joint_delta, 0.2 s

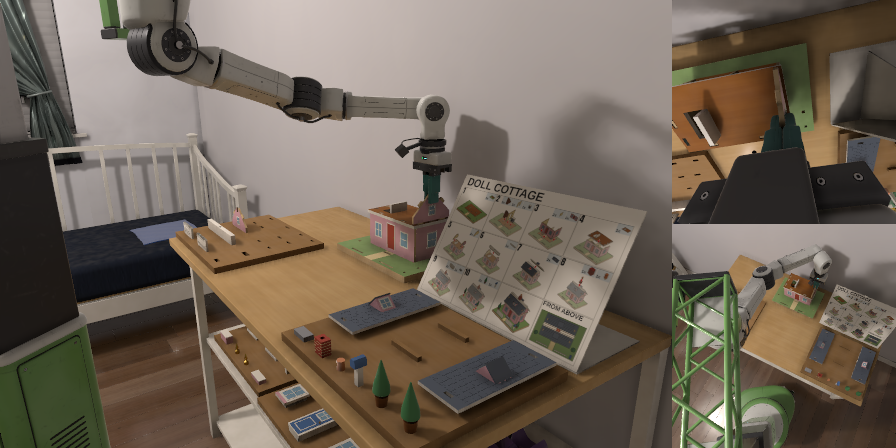R joints 18 69 77 51 -66 -86 -35, 750 -455 986, 0 0 -100, -54 -84 0, 5. Torso joints 573. Base. Camera -511 -815 1314, 85 43 -29, 44 -90 -3

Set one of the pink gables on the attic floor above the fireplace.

R501497500495502504504495
